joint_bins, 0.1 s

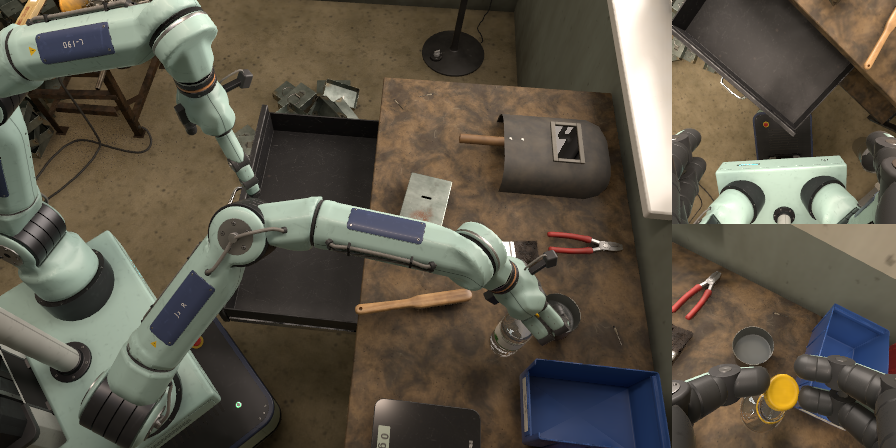R joints -24 61 -98 70 46 60 39, 768 -570 1136, 49 -42 -77, -42 -88 21, 21, tips 0 -23 159, 15 18 159, -15 23 161. L joints -52 26 -9 65 -57 129 86, 449 -29 1315, 0 0 -100, 0 -100 0, 152, tips 0 92 177, 15 -91 178, -15 -91 178. Torso joints 492. Camera 284 -605 2083, 27 39 -88, 79 -61 -3

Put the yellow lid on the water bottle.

124 125 132 135 126 121 129 11 128 128 128 128 128 128 128 128 128 128 128 128 129 128 127 129 255 128 128 128 128 128 128 128 128 128 128
